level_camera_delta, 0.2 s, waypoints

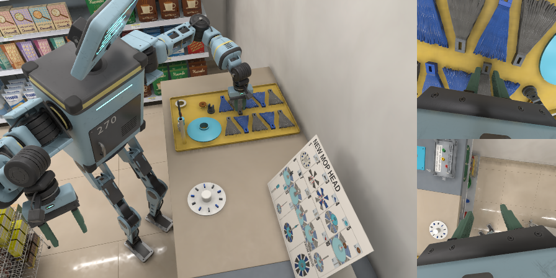R -385 717 370, 17 94 -30, -86 0 -51, 60. L 100 1034 1180, 0 100 0, -99 0 -17, 26. Base. Camera 1073, -4 73 69, 100 5 0

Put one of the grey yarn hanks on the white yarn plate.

R500500500 L501514500500500500500 B500500500
